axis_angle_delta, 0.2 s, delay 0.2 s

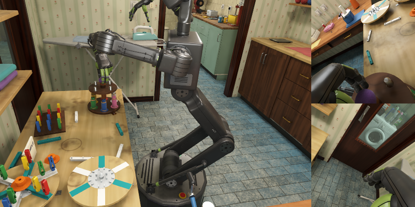R 287 -400 1207, 0 0 -100, 100 0 0, 96, tips 15 -12 123, 21 106 124, 4 106 125, -13 107 122, -28 104 102. L 433 39 952, 0 0 -100, 58 -82 0, 43, tips 17 -18 124, 24 -76 125, 6 -76 125, -10 -43 56, -22 -42 51. Base. Camera 106 1141 1437, 2 -87 -49, -100 -6 5

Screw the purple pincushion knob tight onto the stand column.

right position: 0.0 0.0 0.0; rotation: 0.71 -0.69 -0.13 0.1
left position: 0.0 0.0 0.0; rotation: 0.10 0.04 0.99 1.4; gripper: 5.4; thumb: -0.1 0.6 0.0; index: 0.0 -0.6 0.0; middle: 0.0 -0.6 0.0; ring: 0.0 0.3 0.8; little: 0.0 0.3 0.6
base: 0.0 0.0 0.0
